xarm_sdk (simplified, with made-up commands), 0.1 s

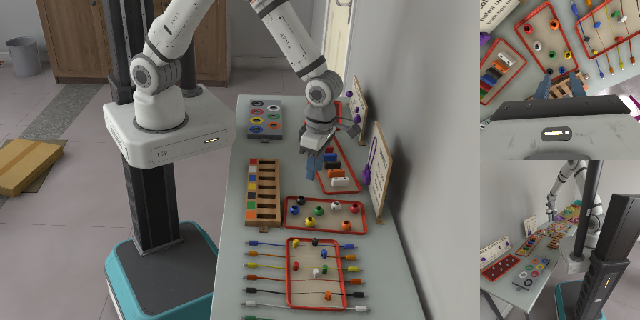R 501 244 160, 0 -1 -100, 52 -85 1, 37. Base. Camera 1274 -382 846, -73 39 -56, 47 88 0
arm.set_servo_cartesian([500.8, 244.0, 159.8, 179.5, 0.2, 31.4])
arm.set_gripper_position(288)
base.move(0.0, 0.0, 0.0)

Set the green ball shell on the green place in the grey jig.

arm.set_servo_cartesian([502.6, 270.3, 155.6, 180.0, 0.5, 32.9])
